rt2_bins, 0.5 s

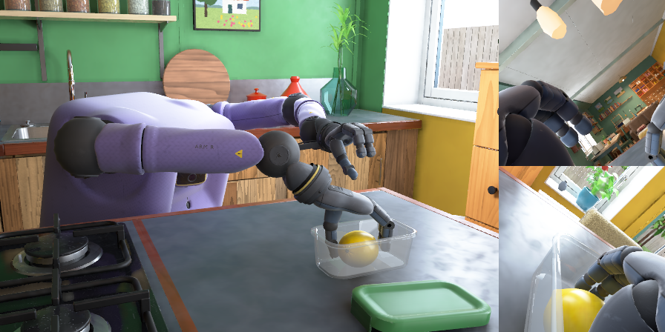R 705 -317 36, 20 8 -98, 92 34 22, 63, tips 17 1 106, 26 80 107, 7 80 107. L 671 -172 140, 56 -59 -59, -42 41 -81, 44, tips 17 -10 106, 26 -70 107, 7 -70 107. Camera 826 -1036 329, -39 89 -23, 92 40 0

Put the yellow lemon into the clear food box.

0 127 128 158 128 128 128 60 128 128 128 128 128 128 128 128 128 128 128 128 128 128 128 120 128 128 128 128 128 128 128 128 128
